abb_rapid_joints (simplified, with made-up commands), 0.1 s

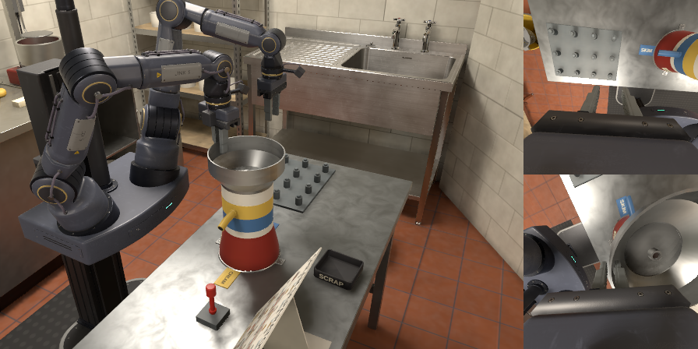R joints -29 37 33 83 -30 84 -8, 376 86 311, 0 0 -100, 97 -25 0, 13. L joints -43 6 -56 95 -15 77 -10, 399 352 316, 0 0 -100, 0 -100 0, 40. Torso joints 493. Base. Camera 977 -809 839, -41 77 -50, 88 47 -1
T_ROB_R: MoveAbsJ [-28.8,37.4,32.8,83.3,-30.3,83.6,-8.3], v10, fine, tool0;
T_ROB_R: g_MoveTo 12.8;
T_ROB_L: MoveAbsJ [-42.8,5.6,-56.2,94.8,-15.1,77.3,-10.2], v10, fine, tool0;
T_ROB_L: g_MoveTo 40.1;
Set_torso [493.5];
Set_base [0.0,0.0,0.0];

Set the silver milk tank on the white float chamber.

T_ROB_R: MoveAbsJ [-29.0,37.5,32.7,83.2,-30.5,83.8,-8.2], v10, fine, tool0;
T_ROB_R: g_MoveTo 24.7;
Set_base [-0.2,0.2,0.0];
